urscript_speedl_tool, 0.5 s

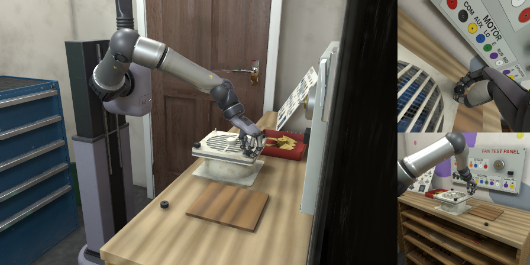R 153 355 849, -1 100 1, 80 1 -60, 14, tips 12 25 104, 20 52 105, 4 52 105, -8 35 49. Base. Camera 463, 0 33 94, 100 0 0

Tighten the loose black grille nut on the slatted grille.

speedl(in_tool([-0.001, 0.001, -0.001, -0.01, 0.00, 1.92]), a=5)
rq_move(253)
set_thumb([0.000, 0.000, 0.000])
set_index([0.000, 0.000, 0.000])
set_middle([0.000, -0.002, -0.001])
set_ring([0.000, 0.002, -0.003])
set_base([0.000, 0.000, 0.000])
